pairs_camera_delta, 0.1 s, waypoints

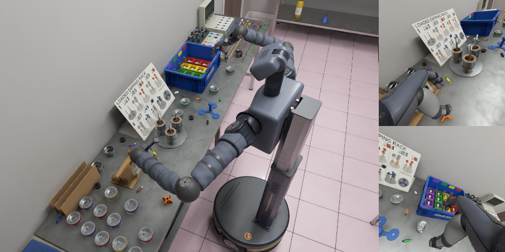R 189 -427 1725, -3 73 69, -74 -48 48, 80, tips 15 -1 125, 23 94 126, 6 94 125, -10 40 66, -22 39 60. L -189 154 1436, 41 48 78, 53 57 -63, 48, tips 15 -16 125, 24 -79 125, 6 -79 125, -10 -40 66, -21 -39 60. Base. Camera 1305, -4 -67 -74

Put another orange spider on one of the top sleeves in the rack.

R: position x=-1 y=+0 z=+0 rotation rx=-0.2 ry=-0.2 rz=+0.1 grip=+1 thumb thumb_x=+0 thumb_y=+0 thumb_z=+0 index index_x=+0 index_y=+0 index_z=+0 middle middle_x=+0 middle_y=+0 middle_z=+0 ring ring_x=+0 ring_y=+0 ring_z=+0 little little_x=+0 little_y=+0 little_z=-1 | L: position x=-2 y=+26 z=+3 rotation rx=+2.1 ry=+2.4 rz=+1.1 thumb thumb_x=+0 thumb_y=+0 thumb_z=+0 index index_x=+0 index_y=+0 index_z=-1 middle middle_x=+0 middle_y=+0 middle_z=-1 ring ring_x=+0 ring_y=+0 ring_z=+1 little little_x=+1 little_y=+0 little_z=+0 | base forward=+0 left=+0 turn_left=+0.0
